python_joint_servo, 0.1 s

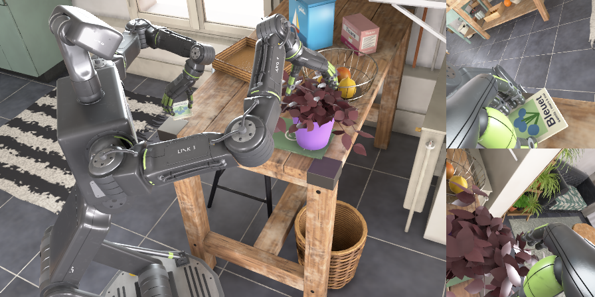R joints 103 22 -74 80 68 -92 54, 585 -78 272, 0 0 -100, 100 0 0, 96, tips 15 -12 123, 21 106 124, 4 106 125, -13 107 122, -28 104 102. L joints 83 64 -86 122 117 -110 -120, 267 282 62, 0 1 -100, 100 -8 0, 52, tips 15 -14 125, 21 -80 126, 4 -82 125, -12 -76 121, -28 -78 110. Torso joints 408. Camera 139 -993 949, 15 74 -66, 95 -28 -10
right.servo_j([1.805, 0.388, -1.297, 1.396, 1.179, -1.608, 0.948])
right.gripper.move(0.096)
right.move_thumb(0.015, -0.012, 0.123)
right.move_index(0.021, 0.106, 0.124)
right.move_middle(0.004, 0.106, 0.125)
right.move_ring(-0.013, 0.107, 0.122)
right.move_little(-0.028, 0.104, 0.102)
left.servo_j([1.454, 1.116, -1.508, 2.137, 2.042, -1.927, -2.099])
left.gripper.move(0.052)
left.move_thumb(0.015, -0.014, 0.125)
left.move_index(0.021, -0.080, 0.126)
left.move_middle(0.004, -0.082, 0.125)
left.move_ring(-0.012, -0.076, 0.121)
left.move_little(-0.028, -0.078, 0.110)
torso.move(0.408)

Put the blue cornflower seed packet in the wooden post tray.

left.servo_j([1.479, 1.160, -1.477, 2.072, 2.106, -1.927, -2.028])
left.gripper.move(0.037)
left.move_thumb(0.015, -0.018, 0.124)
left.move_index(0.021, -0.078, 0.126)
left.move_middle(0.004, -0.081, 0.125)
left.move_ring(-0.012, -0.077, 0.121)
